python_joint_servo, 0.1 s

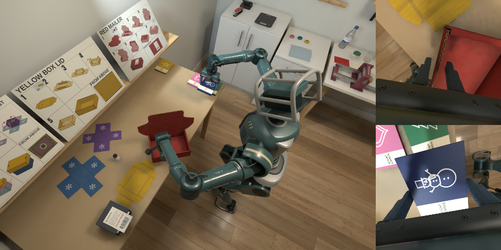R joints 104 53 -100 99 -82 90 -44, 472 -269 932, 0 -1 -100, -100 1 0, 106. L joints 110 54 -122 98 -81 74 -99, 472 308 855, -1 1 -100, 68 -74 -1, 29. Torso joints 316. Base. Camera 168 716 1957, 22 -51 -83, -88 -48 6
right.servo_j([1.816, 0.933, -1.741, 1.735, -1.431, 1.576, -0.772])
right.gripper.move(0.106)
left.servo_j([1.918, 0.951, -2.129, 1.710, -1.406, 1.287, -1.720])
left.gripper.move(0.029)
torso.move(0.316)
base.move(0.000, 0.000, 0.000)

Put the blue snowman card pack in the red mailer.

right.gripper.move(0.102)
left.gripper.move(0.025)
